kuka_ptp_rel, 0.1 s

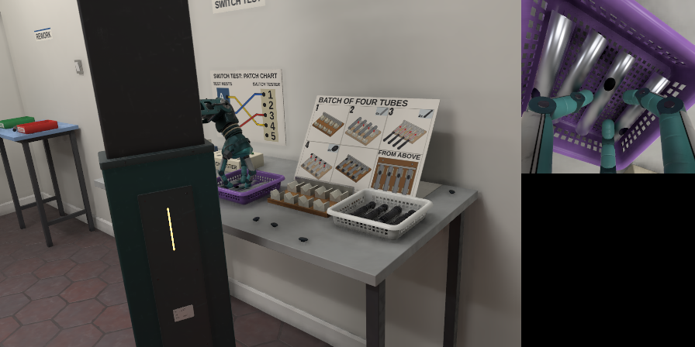R joints 53 5 77 -39 -92 -75, 208 -286 27, 0 0 -100, 91 40 0, 47, tips 0 -32 152, 27 16 151, -27 16 151. Torso joints 829. Base. Camera -1062 108 458, 90 -33 -29, -37 -93 -8

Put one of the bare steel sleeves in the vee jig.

PTP_REL {A1 0.16, A2 -0.03, A3 -0.21, A4 -0.02, A5 0.30, A6 0.03}
GRIP(42.6)
SET_thumb({thumb_x 0.0, thumb_y -1.3, thumb_z 2.0})
SET_index({index_x 1.9, index_y 1.2, index_z 2.1})
SET_middle({middle_x -1.9, middle_y 1.2, middle_z 2.1})
